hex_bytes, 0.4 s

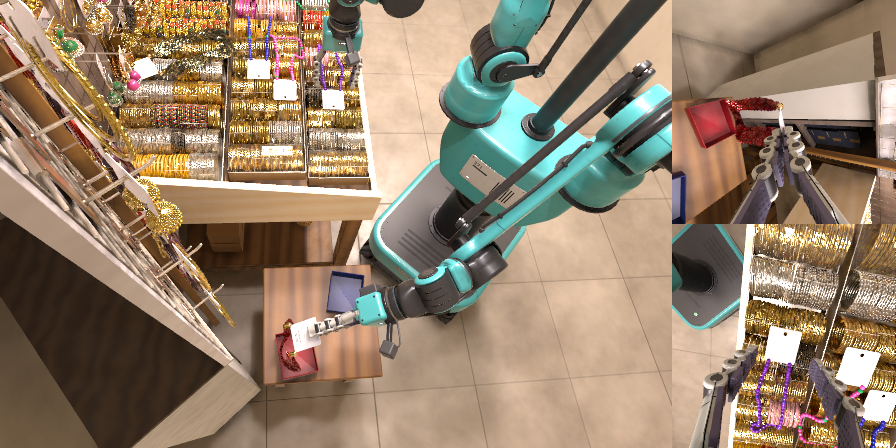R 75 745 740, 0 100 2, -100 0 -4, 73. L 48 828 149, -79 58 -19, -56 -82 -14, 1. Camera 1617, 9 90 42, 99 -10 0

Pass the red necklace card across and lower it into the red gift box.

8008008008008008005FB800800800800800800FFF
